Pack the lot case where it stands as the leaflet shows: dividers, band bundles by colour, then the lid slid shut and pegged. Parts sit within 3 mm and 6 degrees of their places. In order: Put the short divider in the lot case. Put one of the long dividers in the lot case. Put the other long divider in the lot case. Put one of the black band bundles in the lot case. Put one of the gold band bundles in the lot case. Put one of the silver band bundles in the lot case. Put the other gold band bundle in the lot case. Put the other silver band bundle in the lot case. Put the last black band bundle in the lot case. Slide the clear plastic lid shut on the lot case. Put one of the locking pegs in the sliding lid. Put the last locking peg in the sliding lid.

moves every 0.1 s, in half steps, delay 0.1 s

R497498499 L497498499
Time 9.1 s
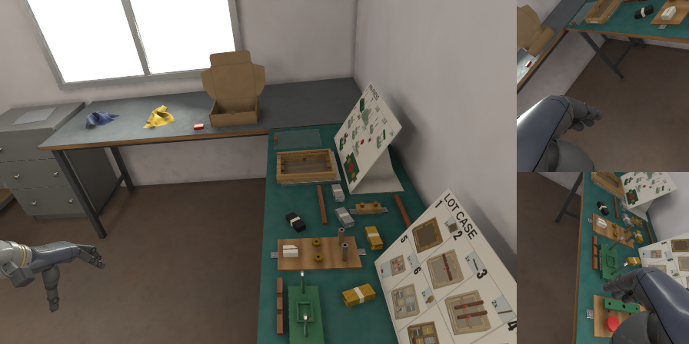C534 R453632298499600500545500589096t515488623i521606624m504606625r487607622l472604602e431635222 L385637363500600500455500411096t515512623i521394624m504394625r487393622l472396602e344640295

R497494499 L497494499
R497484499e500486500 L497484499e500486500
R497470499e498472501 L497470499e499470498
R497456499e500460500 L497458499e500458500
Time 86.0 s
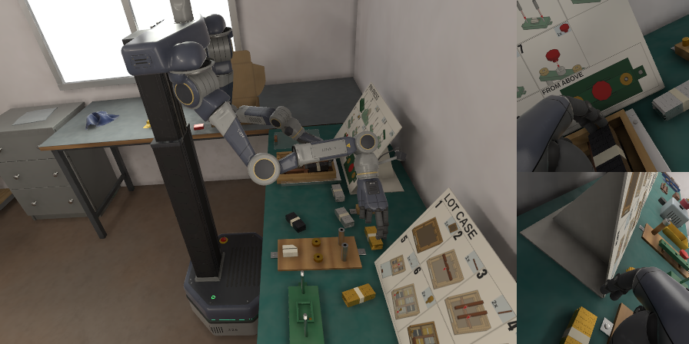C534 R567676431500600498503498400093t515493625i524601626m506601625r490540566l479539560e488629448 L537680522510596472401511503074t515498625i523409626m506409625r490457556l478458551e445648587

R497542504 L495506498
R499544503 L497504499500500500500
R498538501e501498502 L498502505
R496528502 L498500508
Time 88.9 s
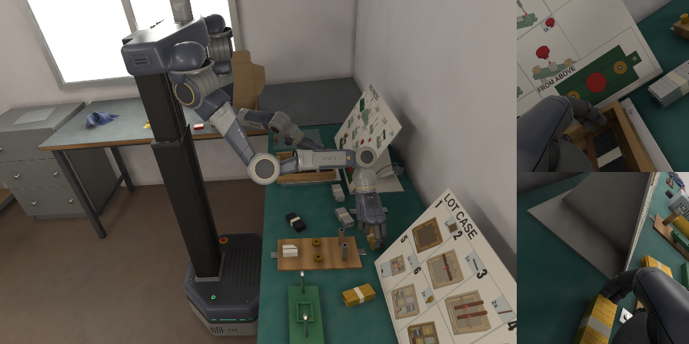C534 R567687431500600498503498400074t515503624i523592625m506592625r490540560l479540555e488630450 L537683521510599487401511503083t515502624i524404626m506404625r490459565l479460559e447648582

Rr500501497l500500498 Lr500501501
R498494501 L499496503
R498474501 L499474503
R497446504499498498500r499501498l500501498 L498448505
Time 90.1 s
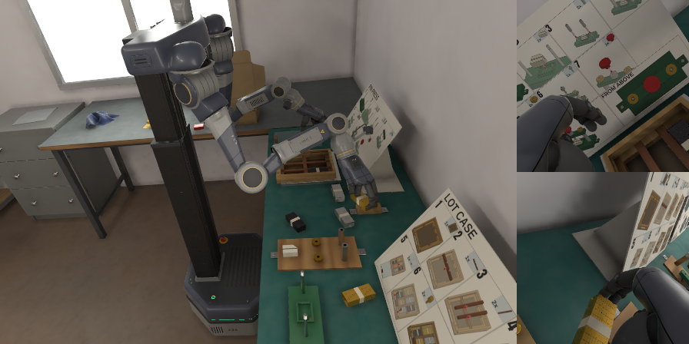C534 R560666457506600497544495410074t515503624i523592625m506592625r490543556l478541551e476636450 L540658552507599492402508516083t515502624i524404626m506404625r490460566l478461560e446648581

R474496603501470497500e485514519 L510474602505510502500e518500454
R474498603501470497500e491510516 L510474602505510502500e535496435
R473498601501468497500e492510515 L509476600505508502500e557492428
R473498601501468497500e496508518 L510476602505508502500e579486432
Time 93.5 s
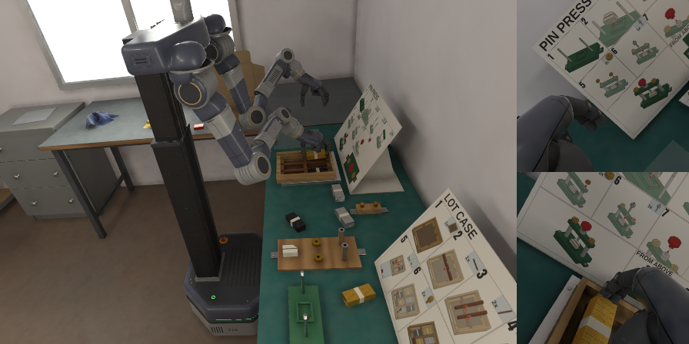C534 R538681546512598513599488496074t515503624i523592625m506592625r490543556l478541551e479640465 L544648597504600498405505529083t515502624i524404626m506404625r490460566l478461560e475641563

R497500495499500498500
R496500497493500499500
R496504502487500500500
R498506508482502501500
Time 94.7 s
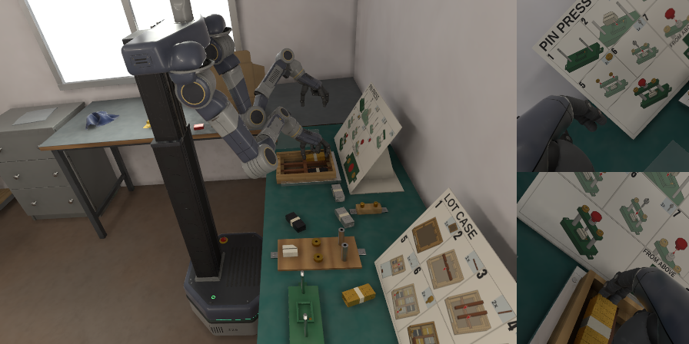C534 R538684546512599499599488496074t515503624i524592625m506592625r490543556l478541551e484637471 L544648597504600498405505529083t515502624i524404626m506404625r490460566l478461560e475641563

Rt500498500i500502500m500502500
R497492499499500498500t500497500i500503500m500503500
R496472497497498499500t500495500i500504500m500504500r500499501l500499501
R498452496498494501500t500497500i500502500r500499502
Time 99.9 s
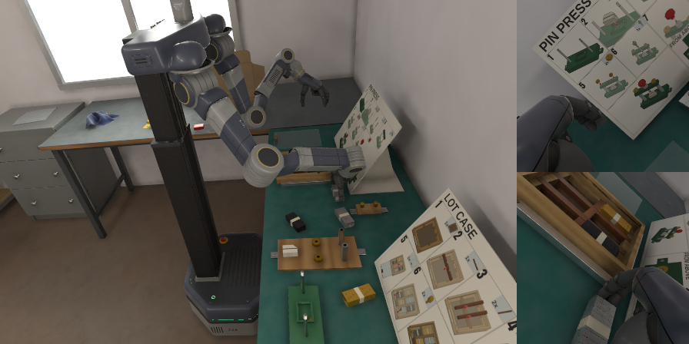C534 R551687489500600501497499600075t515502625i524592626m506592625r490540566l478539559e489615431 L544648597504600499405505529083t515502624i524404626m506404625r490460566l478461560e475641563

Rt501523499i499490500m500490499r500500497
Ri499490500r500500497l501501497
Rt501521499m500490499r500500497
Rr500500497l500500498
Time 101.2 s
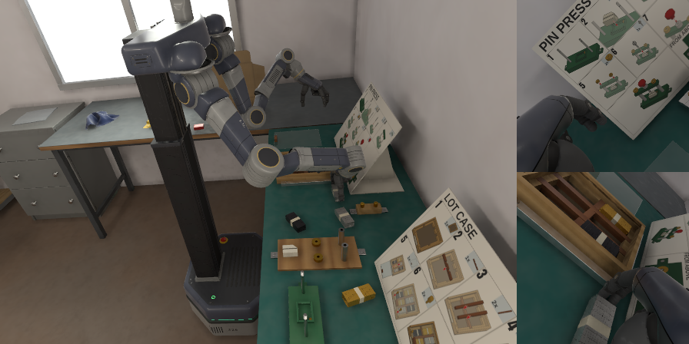C534 R551687489500600501497499600074t515503625i524592625m506592625r490542557l478542551e489615431 L544648597504600499405505529083t515502624i524404626m506404625r490460566l478461560e475641563

R498444501500504500500
R498436501503518501500
R496438505504532503500e479484470
R495446512504538503500e479484470
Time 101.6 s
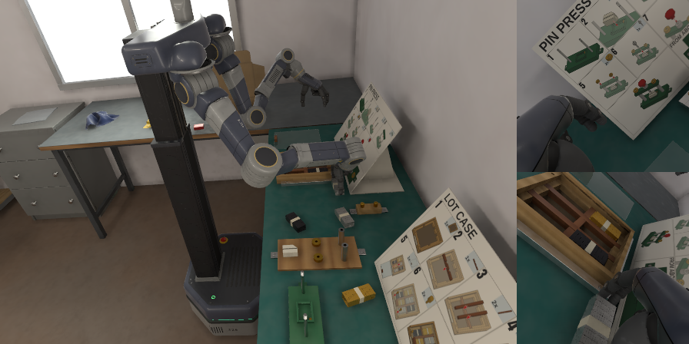C534 R551677489499600503506497600074t515503625i524592625m506592625r490543556l478542551e485612426 L544648597504600499405505529083t515502624i524404626m506404625r490460566l478461560e475641563

R493454517502538504500
R491462525504538503500
R488468532504538503500
R485478540504538503500
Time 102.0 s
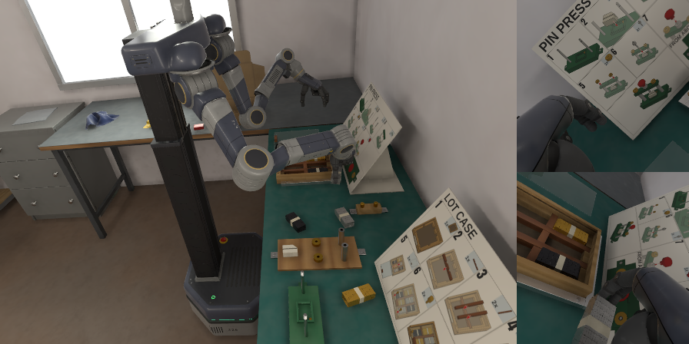C534 R550668494499600505535496594074t515503625i523592625m506592625r490543556l478542551e481610421 L544648597504600499405505529083t515502624i524404626m506404625r490460566l478461560e475641563

R485484544503538501500
R482490551504538503500
R480494556504540503500
R481496561504540500500
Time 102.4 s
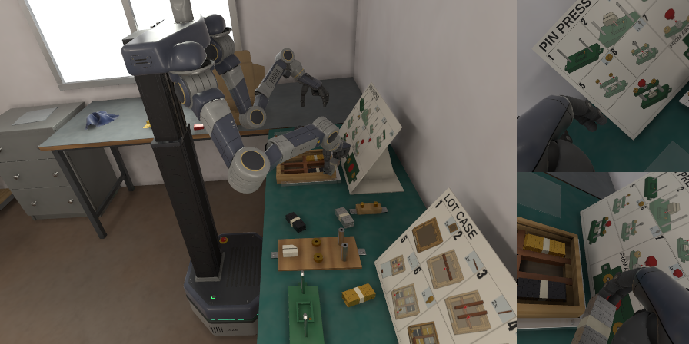C534 R547666504498600508560495580074t515503625i523592625m506592625r490543556l478542551e480612422 L544648597504600499405505529083t515502624i524404626m506404625r490460566l478461560e475641563

R482498560504538500500
R481496558504538500500
R483496557504540500500
R482498555504540500500
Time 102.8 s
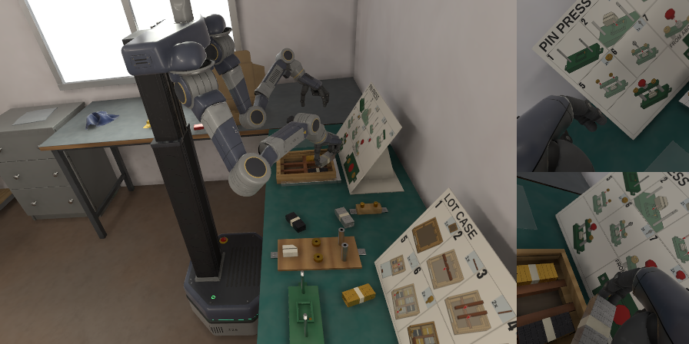C534 R543666517501599511580493559074t515503625i523592625m506592625r490543556l478542551e478623431 L544648597504600499405505529083t515502624i524404626m506404625r490460566l478461560e475641563

R483500552504540498500
R485506547504538498500e490548565
R486514542504538498500e488540561
R489522533504538498500e484536559
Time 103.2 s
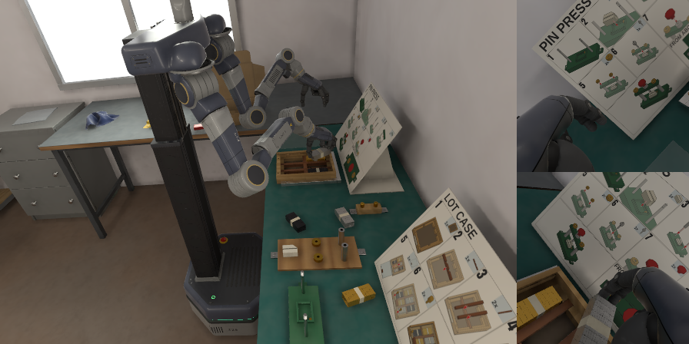C534 R540667528505599513594491533074t515503625i523592625m506592625r490543556l478542551e475635445 L544648597504600499405505529083t515502624i524404626m506404625r490460566l478461560e475641563

R490528528504538498500e482532555
R491534521504538498500e482528551
R493534513504534498500e483522541
R495532507503524496500e487514527
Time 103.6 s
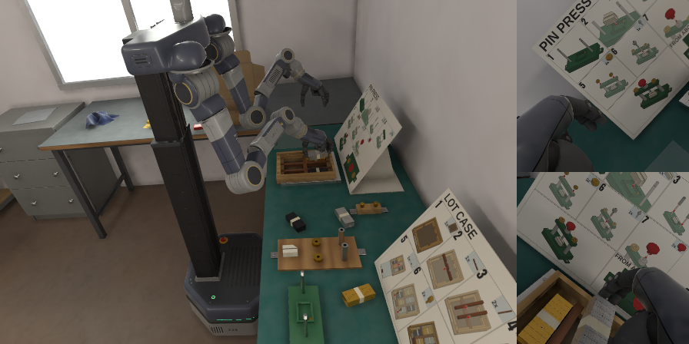C534 R538674534509599514599490505074t515503625i523592625m506592625r490543556l478542551e471641456 L544648597504600498405505529083t515502624i524404626m506404625r490460566l478461560e475641563

R496528502501514497500 L497498499
R497514499
R497502499
hold
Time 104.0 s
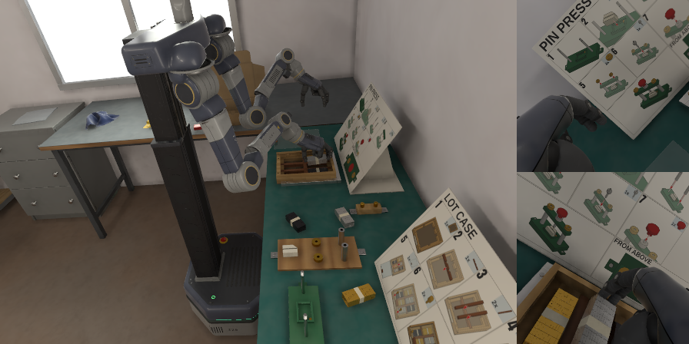C534 R538680534512598514599489495074t515503625i523592625m506592625r490543556l478542551e470642458 L544648597504600499405505529083t515502624i524404626m506404625r490460566l478461560e475641563

Rt500521499i501491500m499490499
hold
hold
R499496498
R498498496
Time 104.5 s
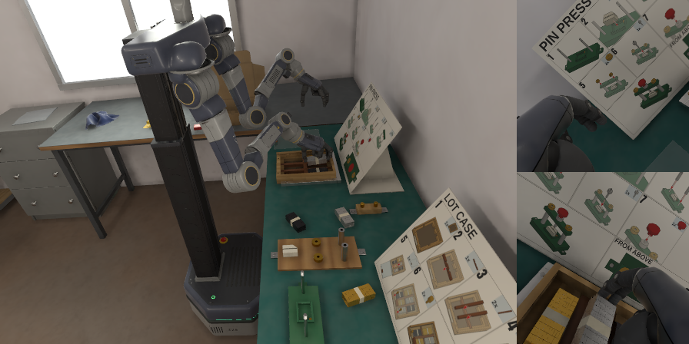C534 R538680534512598513599489495074t514503624i524592625m506592625r490543556l478542551e470642458 L544648597504600498405505529083t515502624i524404626m506404625r490460566l478461560e475641563

hold
hold
hold
R496502497
R496506497499502498500
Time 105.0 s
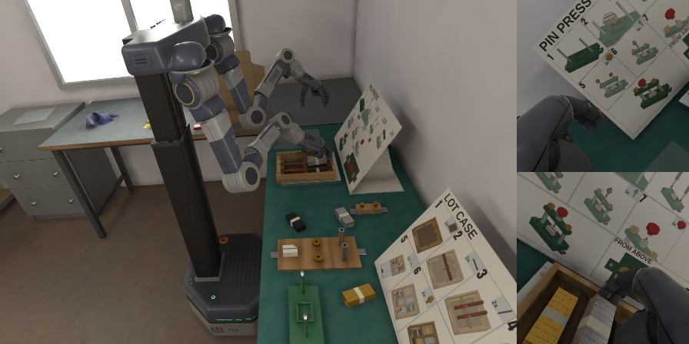C534 R538680534512598514599489496074t514503624i524592625m506592625r490543556l478542551e469642458 L544648597504600498405505529083t515502624i524404626m506404625r490460566l478461560e475641563

R498508496
R498506496499500498500
R497502495t502521499i499491501
R497498495
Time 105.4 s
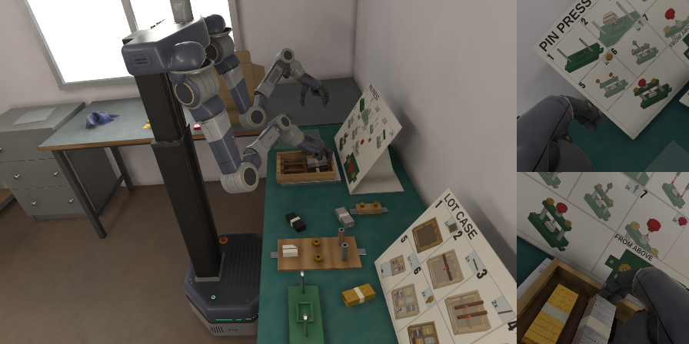C534 R537682533513598513599488495074t514503624i524592625m506592625r490543556l478542551e468643458 L544648597504600498405505529083t515502624i524404626m506404625r490460566l478461560e475641563

R499500498493500499500
R497504504487502500500
R497506506482502501500
R496506509482502501500
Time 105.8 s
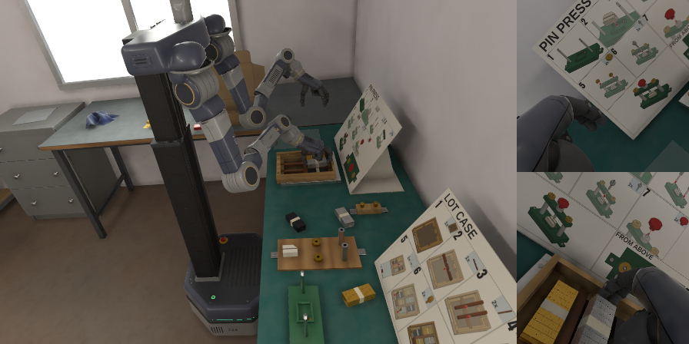C534 R537683533512599506599488495074t515503624i524592626m506592625r490543556l478542551e472642460 L544648597504600499405505529083t515502624i524404626m506404625r490460566l478461560e475641563

R497502506488502499500
hold
hold
R497500499502500499500t501515500i500492501m500492500
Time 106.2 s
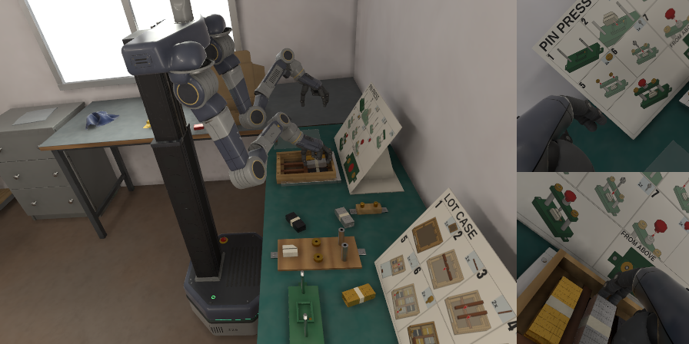C534 R537684534512599499599488495074t515503624i524592626m506592625r490543556l478542551e474641462 L544648597504600499405505529083t515502624i524404626m506404625r490460566l478461560e475641563

Rt500505500i500497500m500497500
Rt500499500i500501500m500501500
R497494499t500498500i500502500m500502500
R497474499t500497500i500503500m500503500
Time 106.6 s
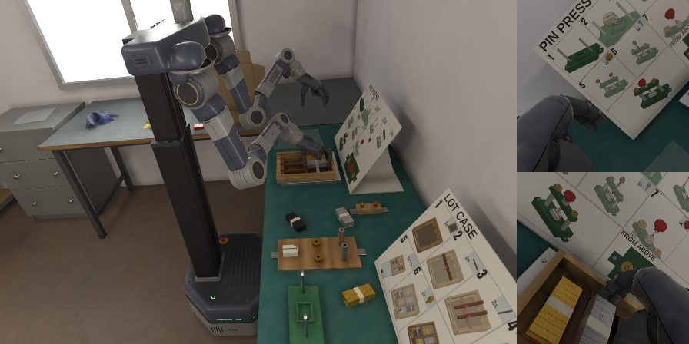C534 R537684534512599499599488495076t515502624i524593626m506593625r490543556l478542551e474641462 L544648597504600499405505529083t515502624i524404626m506404625r490460566l478461560e475641563

R498452496t500495500r500498502l500499501
R498432480498496501500r500497504l501497503e512490484
R499422460499492503500r500498507l501498505e504490470
R500440429499492503500l500499503e477496453
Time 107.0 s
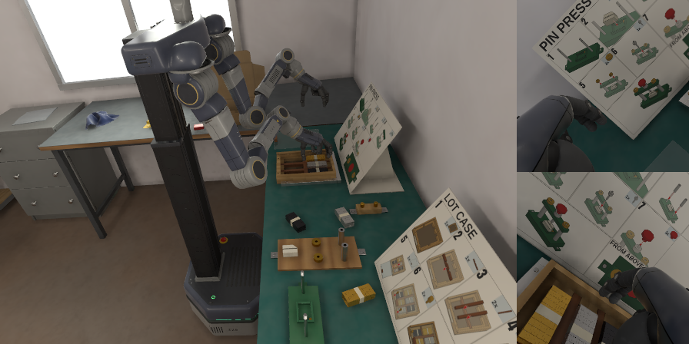C534 R537672531512599499599488497083t515497624i524596625m506596625r490541559l479539553e475640459 L544648597504600498405505529083t515502624i524404626m506404625r490460566l478461560e475641563

R501466406499494503500r500499503l500500502e449502444
R501486397501494502500r500500502l500500502e436498437
R502496394501494502500r500500502e440488432
R504498393499494503500r500500502l501500502e448476426
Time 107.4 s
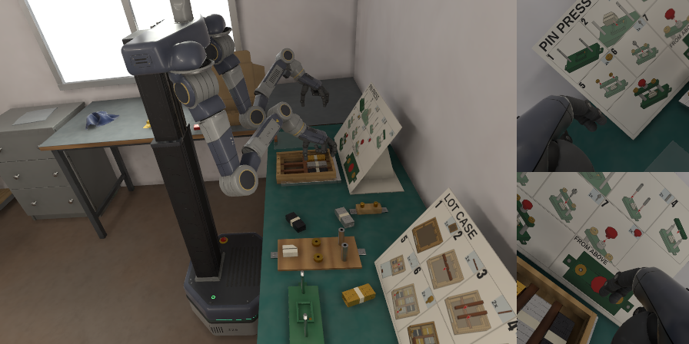C534 R538666511511599501599489502084t515497624i524596625m506596625r490540564l478539557e463639445 L544648597504600498405505530083t515502624i524404626m506404625r490460566l478461560e475641563

R504500393499494503500r500500502e455466425
R501500393499494503500l500500502e455460425
R501500393499494503500e456454428
R502498394499494503500l500500501e458448434
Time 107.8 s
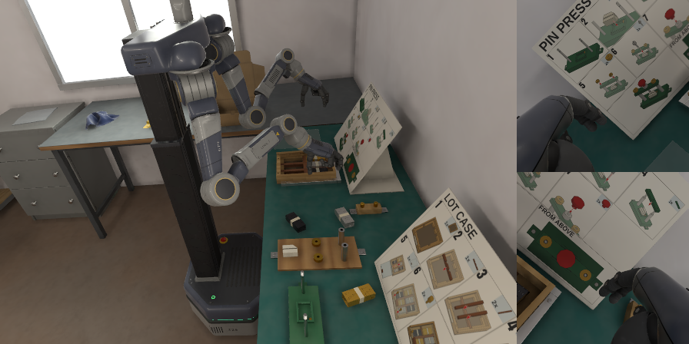C534 R539666488509600501599491507084t515497624i524596625m506596625r490540566l479539559e453630428 L544648597504600498405505530083t515502624i524404626m506404625r490460566l478461560e475641563

R503498396499496503500e460444440
R503500396499496503500
R503500396501494502500
R502498394500494500500
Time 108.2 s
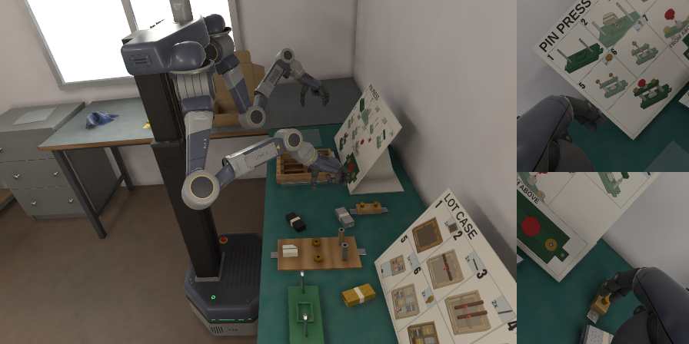C534 R540666465507600501599493511084t515497624i524596625m506596625r490540566l479539560e444618416 L544648597504600499405505529083t515502624i524404626m506404625r490460566l478461560e475641563

R501498397498494501500
R501500397499494503500
R503500396501494502500
R503498396501494502500
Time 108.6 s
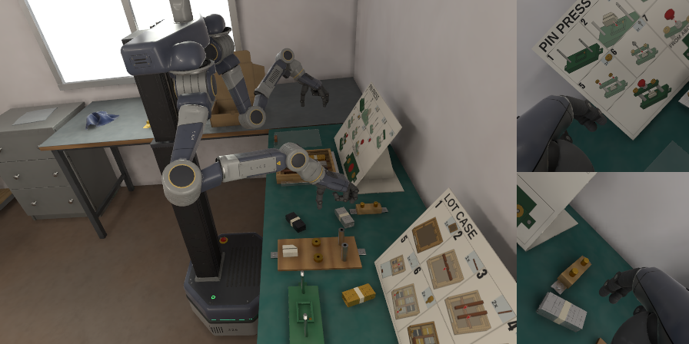C534 R541666442506600501599494516084t515497624i524596625m506596625r490540566l479539560e440603408 L544648597504600499405505529083t515502624i524404626m506404625r490460566l478461560e475641563

R501498397499494503500
R502498399499494503500
R502496399500494500500e507492496
R502496399500494500500e509504500
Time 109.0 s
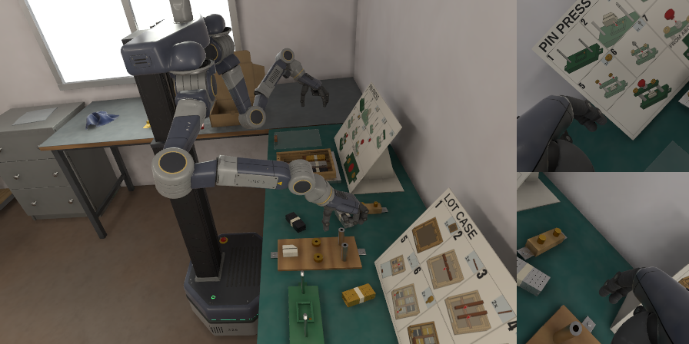C534 R542666418504600501598496520084t515497624i524596625m506596625r490540566l479539560e440597405 L544648597504600499405505529083t515502624i524404626m506404625r490460566l478461560e475641563

R502498399498494501500e520514503
R503500401499492503500e531514503
R503502401499492503500e542508502
R501516410498494501500e549510503
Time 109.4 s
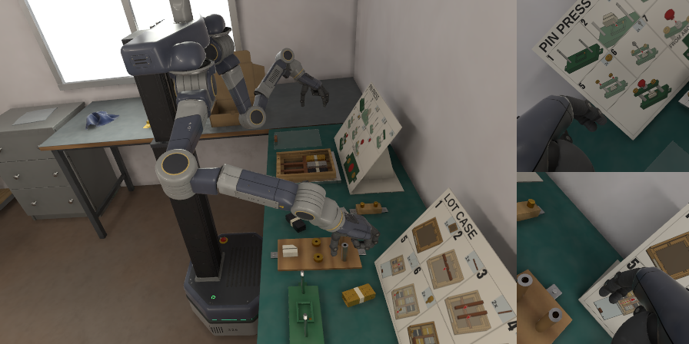C534 R543666396503600501597497525084t515497624i524596625m506596625r490540566l479539560e446600406 L544648597504600499405505529083t515502624i524404626m506404625r490460566l478461560e475641563

R501532427498494501500e552514508
R499538457e543516508
R498536483498498501500
R497520495
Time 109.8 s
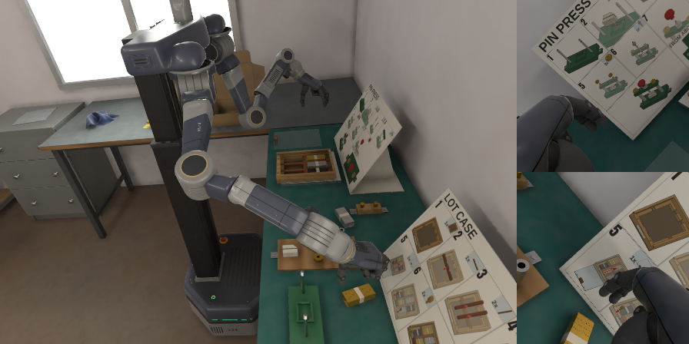C534 R544673382502600501596498529084t515497624i524596625m506596625r490540566l479539560e454603408 L544648596504600499405505530083t515502624i524404626m506404625r490460566l478461560e475641563

hold
R498498501
hold
R498500501t500496500i500505500m500504500
R499514503m500505500
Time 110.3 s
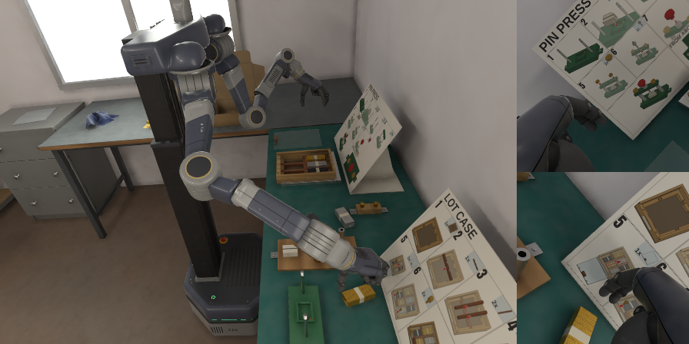C534 R544675382502600501596498529084t515497624i524596625m506596625r490540566l479539560e455603408 L544648597504600499405505529083t515502624i524404626m506404625r490460566l478461560e475641563

R497528504
R497540504
R498546501
R498538501
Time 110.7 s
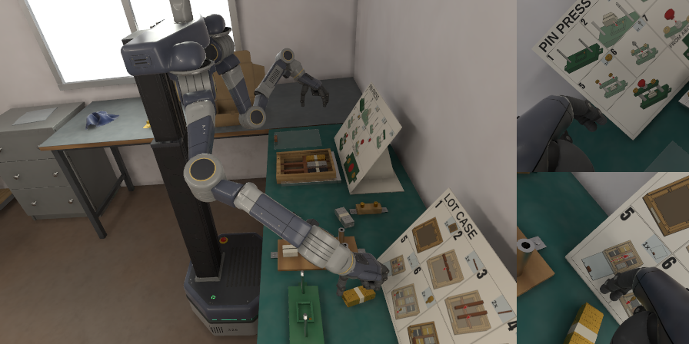C534 R544682382501600501596498529093t515493624i524601625m506601625r490540566l479539560e458608411 L544648597504600499405505529083t515502624i524404626m506404625r490460566l478461560e475641563

R499526503
R499512503
hold
hold
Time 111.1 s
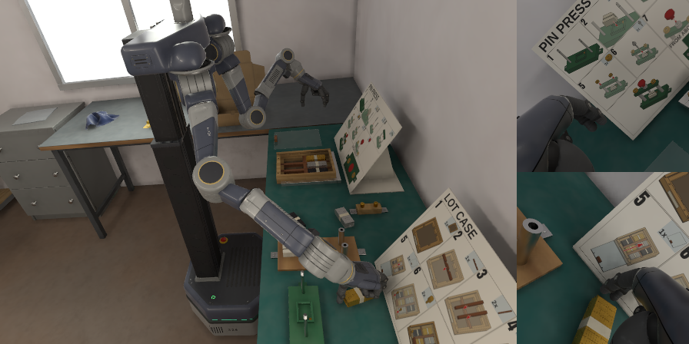C534 R544687382502600501596498529093t514493624i524601625m506601625r490540566l479539560e460610412 L544648597504600499405505529083t515502624i524404626m506404625r490460566l478461560e475641563

hold
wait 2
R497496504
hold
hold
